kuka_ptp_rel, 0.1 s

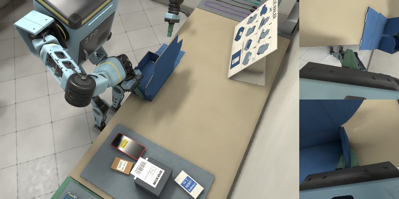R joints 117 25 -122 128 41 -75 116, 428 -93 26, 54 2 -84, 4 -100 0, 9. L joints 85 98 -94 124 112 -42 6, 318 357 22, 16 -56 -81, -6 -82 56, 0. Torso joints 446. Base. Camera 865 -653 1072, -31 44 -84, 83 55 -2

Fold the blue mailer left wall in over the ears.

R: GRIP(0.1)
L: GRIP(0.2)
